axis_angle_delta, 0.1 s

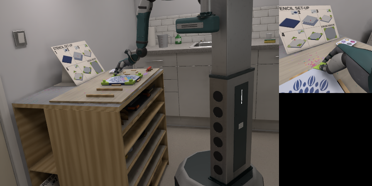R 568 350 896, 15 70 -70, 98 -22 -1, 0, tips 16 36 124, 16 58 126, 7 45 63. Base. Camera -869 1215 1227, 77 -57 -28, -61 -79 -9

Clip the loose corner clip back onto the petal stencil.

position: 0.1 0.1 0.5; rotation: -0.52 0.85 0.08 0.5; gripper: 0.0; thumb: 0.0 0.8 -0.2; index: 0.1 -0.9 -0.3; middle: 0.0 0.0 0.0
base: 0.0 0.0 0.0
